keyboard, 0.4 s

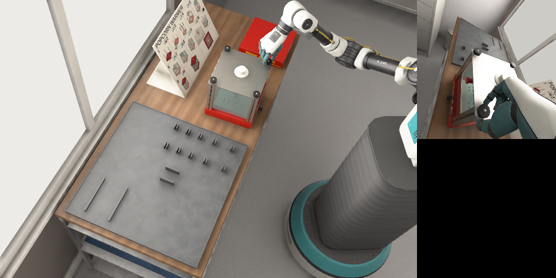R 356 1348 1194, 0 100 0, -76 0 -65, 16, tips 15 25 125, 15 68 126, 7 44 70, -10 41 62, -21 41 56. Base. Camera 1583, 7 86 51, 100 -8 0

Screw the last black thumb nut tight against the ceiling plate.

> x10 thumb -16 10 0 index 15 -9 0
